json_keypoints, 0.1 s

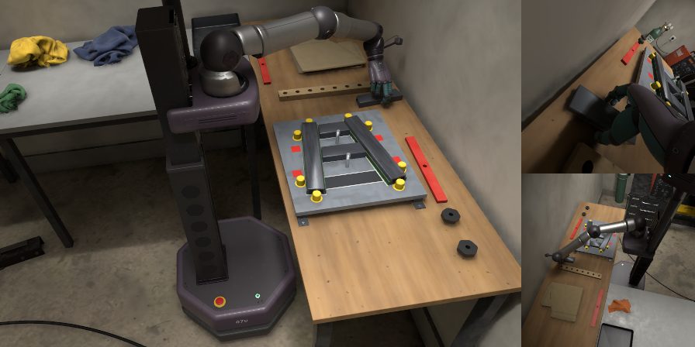R 652 232 863, -1 0 -100, 9 -100 0, 65, tips 15 7 125, 24 87 125, 6 87 125, -10 40 66, -22 39 59. Base. Camera 48 -1070 1804, 6 71 -70, 99 -14 -6
{"arm": {"points": [653.5, 231.7, 983.3, 648.5, 274.3, 863.5, 656.4, 189.5, 863.2], "thumb": [14.6, 6.8, 124.7], "index": [23.5, 87.2, 125.4], "middle": [6.1, 86.9, 125.2], "ring": [-9.8, 40.4, 66.0], "little": [-21.7, 39.1, 59.4]}, "base": [0.0, 0.0, 0.000]}

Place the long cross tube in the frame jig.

{"arm": {"points": [653.4, 231.9, 983.5, 649.1, 268.7, 863.6, 655.9, 195.5, 863.4], "thumb": [14.6, 14.8, 124.7], "index": [23.5, 78.2, 125.4], "middle": [6.1, 77.9, 125.2], "ring": [-9.9, 40.4, 65.5], "little": [-21.5, 39.1, 59.5]}, "base": [0.1, 0.1, 0.000]}
